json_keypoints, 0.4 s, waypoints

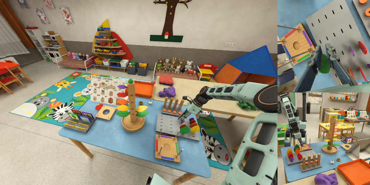R 528 121 160, -23 27 -93, 97 12 -21, 14. Base. Camera -8 180 793, 65 40 -64, 52 -85 0
{"arm": {"points": [555.7, 88.1, 271.5, 511.0, 119.1, 163.1, 544.1, 123.1, 156.0]}, "base": [0.0, 0.0, 0.000]}

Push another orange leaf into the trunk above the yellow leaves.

{"arm": {"points": [545.0, 40.7, 275.9, 523.2, 53.4, 157.4, 556.2, 64.1, 157.5]}}
